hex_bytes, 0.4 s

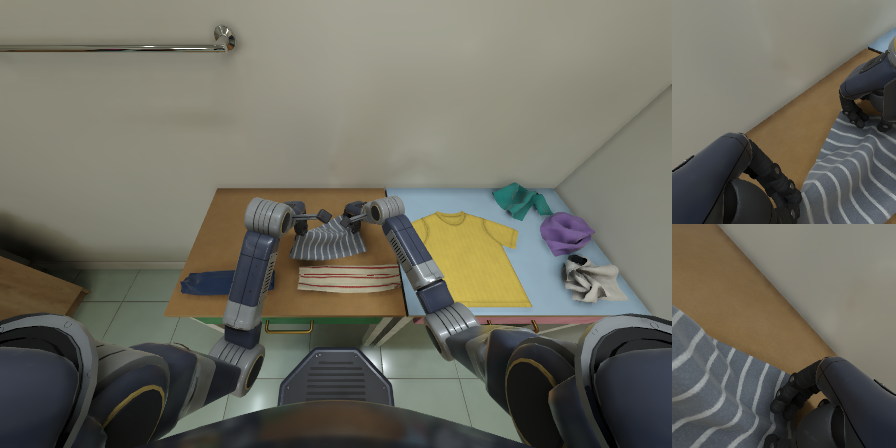R 54 652 454, -8 100 -3, -41 -1 91, 19, tips 15 29 125, 24 62 126, 6 64 126, -10 41 66, -21 39 59. L -98 544 367, 7 100 -1, 0 -1 -100, 0, tips 15 -37 123, 23 -46 124, 5 -50 125, -10 -43 56, -22 -42 51. Base. Head 0 54. Camera 1448, 0 81 58, 100 0 0

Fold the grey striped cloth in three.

800800800800800800F8680382B7F97FB78F7F68007B07FD800800800800800800800800800800800800FF6800800800800800800800800800800800800800800800800800800800800
